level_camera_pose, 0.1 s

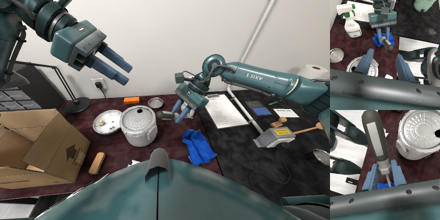R 42 328 268, -50 82 -28, -51 -1 86, 28. L -103 143 260, 70 71 4, 5 1 -100, 50. Base. Head -2 47. Camera 577, 0 74 68, 100 0 0
R511582317450582472449499586028 L474536315570571504505501400050 B500500500 E500500

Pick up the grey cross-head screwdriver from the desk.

R509578317443579478463499593000
